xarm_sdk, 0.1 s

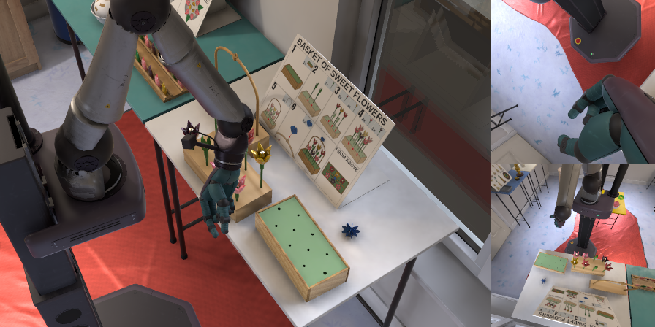R 266 -196 1121, -21 -89 -41, -35 46 -81, 14, tips 15 26 125, 15 66 126, 6 43 74, -10 40 67, -22 39 60. Base. Camera 10 -904 2284, 26 57 -78, 91 -41 0
arm.set_servo_cartesian([266.5, -195.7, 1120.7, -117.0, -24.1, 178.5])
arm.set_gripper_position(126)
arm.move_thumb(15.2, 25.6, 124.7)
arm.move_index(15.3, 66.2, 125.7)
arm.move_middle(6.0, 43.4, 74.1)
arm.move_ring(-10.2, 40.4, 66.6)
arm.move_little(-21.6, 39.1, 59.8)
base.move(0.0, 0.0, 0.0)

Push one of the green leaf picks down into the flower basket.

arm.set_servo_cartesian([274.0, -146.8, 1101.4, -123.1, -10.5, 165.7])
arm.set_gripper_position(0)
arm.move_thumb(16.2, 43.5, 118.7)
arm.move_index(18.3, 45.2, 118.7)
arm.move_middle(6.0, 43.4, 72.1)
arm.move_ring(-10.2, 40.4, 63.6)
arm.move_little(-20.6, 39.1, 57.8)
base.move(-0.1, 0.1, 0.0)
